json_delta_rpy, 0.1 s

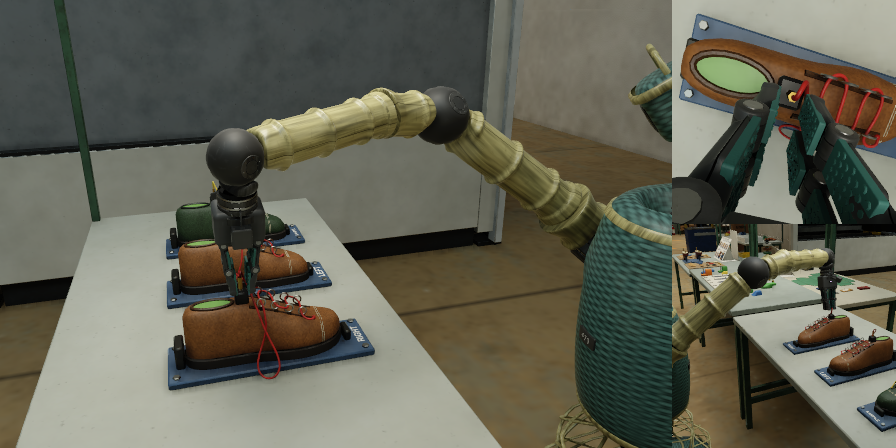R 879 70 998, 5 -22 -97, -98 -22 -1, 18. Camera 767 969 1426, -6 -94 -35, -100 7 -1

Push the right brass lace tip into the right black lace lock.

{"arm": {"position": {"x": 0.2, "y": -1.4, "z": 2.8}, "rotation": {"roll": 3.4, "pitch": 0.8, "yaw": 0.0}}}
